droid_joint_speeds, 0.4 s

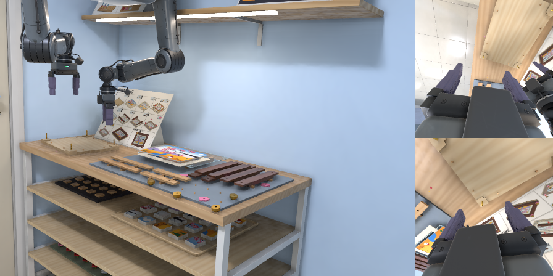R joints -11 8 1 95 -43 -80 -18, 342 -253 136, 1 -3 -100, 88 -47 3, 94. L joints 9 -9 -40 88 -3 -101 44, 386 -66 262, 0 0 -100, 0 -100 0, 94. Torso joints 712. Base. Camera -1086 796 402, 62 -77 -18, -77 -63 6

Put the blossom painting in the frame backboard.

[-0.01, 0.03, -0.07, -0.04, -0.13, 0.04, 0.05, 0.00, 0.00, 0.00, 0.00, 0.00, 0.00, 0.00, 0.00, 0.00, 0.001, 0.000, 0.000, 0.000]
